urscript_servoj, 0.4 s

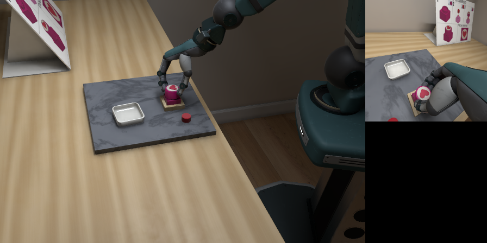R joints -7 0 131 13 45, 508 89 65, 6 44 -90, 87 -47 -17, 32, tips 16 24 124, 21 70 125, 4 71 125. Torso joints 468. Camera 418 901 628, 5 -77 -64, -99 -11 5
servoj([-0.1211, 0.0080, 2.2843, 0.2319, 0.7903])
rq_move(171)
set_thumb([0.016, 0.024, 0.124])
set_index([0.021, 0.070, 0.125])
set_middle([0.004, 0.071, 0.125])
set_torso([0.468])

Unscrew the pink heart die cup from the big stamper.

servoj([-0.1675, 0.1009, 2.0883, 0.4827, -0.0023])
rq_move(214)
set_thumb([0.017, 0.046, 0.118])
set_index([0.021, 0.053, 0.121])
set_middle([0.005, 0.062, 0.122])
